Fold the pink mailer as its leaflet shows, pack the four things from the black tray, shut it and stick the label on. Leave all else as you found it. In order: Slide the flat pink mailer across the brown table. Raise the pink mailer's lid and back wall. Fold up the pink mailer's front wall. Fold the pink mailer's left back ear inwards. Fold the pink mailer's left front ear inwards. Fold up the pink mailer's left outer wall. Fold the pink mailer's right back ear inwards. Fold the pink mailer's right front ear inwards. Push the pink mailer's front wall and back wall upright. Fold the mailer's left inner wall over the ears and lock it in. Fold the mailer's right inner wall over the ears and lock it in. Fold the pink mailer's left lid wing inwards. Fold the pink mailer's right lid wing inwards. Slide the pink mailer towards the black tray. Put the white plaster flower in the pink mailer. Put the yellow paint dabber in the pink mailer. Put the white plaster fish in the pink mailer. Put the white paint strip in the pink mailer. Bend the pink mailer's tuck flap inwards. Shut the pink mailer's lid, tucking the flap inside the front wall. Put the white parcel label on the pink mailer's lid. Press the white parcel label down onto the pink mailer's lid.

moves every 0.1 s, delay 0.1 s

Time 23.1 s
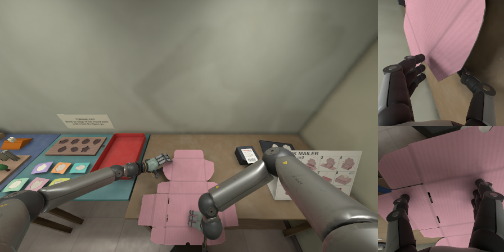C541 R519696289499596526401495513126t500424644i523575646m500574647r477574646e576592309 L463683366567554550457584468066t500543645i523460647m500460647r477460647e381600275 E500541

L525500513500501500500
L515500507
Rt500505502i500494503 L505499502
L501499500
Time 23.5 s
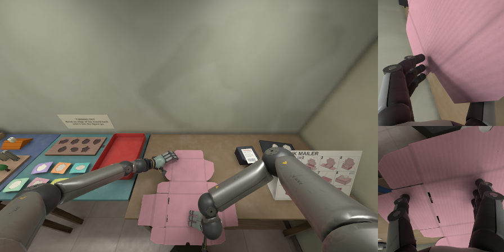C541 R519696289499597526401496513126t500424644i523575646m500574647r477574646e575592309 L470684371568554550456584468066t500543645i523460647m500460647r477460647e387602281 E500541

hold
hold
R501504500i500493502 Lt500499500
R501502500
R501500500t500505502
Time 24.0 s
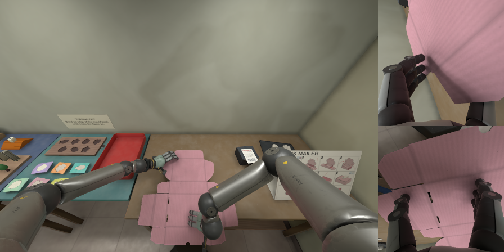C541 R519695289499597526401496514126t500424645i523574647m500574647r477574646e576592309 L471684371568554550456584468066t500543645i523460647m500460647r477460647e387602281 E500541

R501497501
R501493503502500498500t500504502
R501490506504500499500t500501501m500499500
R499491512508501499500t500497499i500501500m500499500e488496505
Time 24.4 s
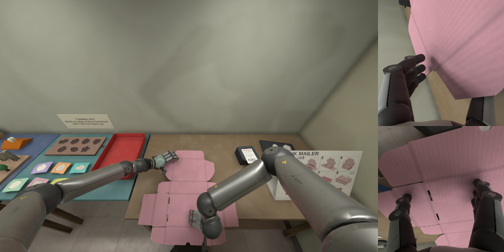C541 R519694289501596527401497514126t500428646i523570648m500574647r477574647e574592309 L471684371568554550456584468065t500543645i523460647m500460647r477460647e387602280 E500541

R498493518512501500500i500504499
R498496520513501500500i500505499
R499499517511501500500t500498499i500503499m500501500
R500504510507500500500
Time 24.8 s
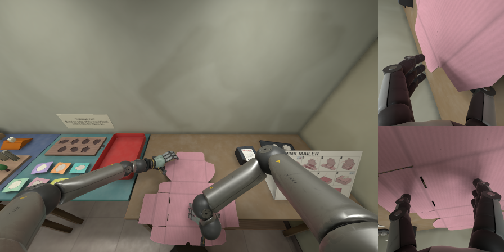C541 R518691297501591541401495514126t500425645i523572648m500573647r477574647e569591310 L471684371568554550456584468065t500543645i523460647m500460647r477460647e387602280 E500541

R501508504
R501508500501500500500
R501508499
R500509499
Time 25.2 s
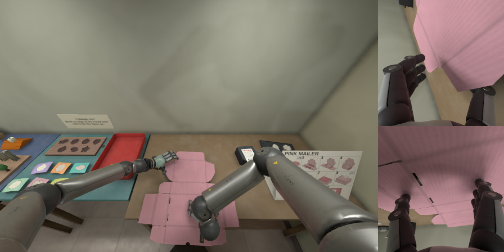C541 R518693300501588547401493514126t500425645i523575647m500574647r477574647e568593309 L471684371568554550456584468065t500543645i523460647m500460647r477460647e387602281 E500541

R501510498i500499500
Re494501500
R502510498
hold
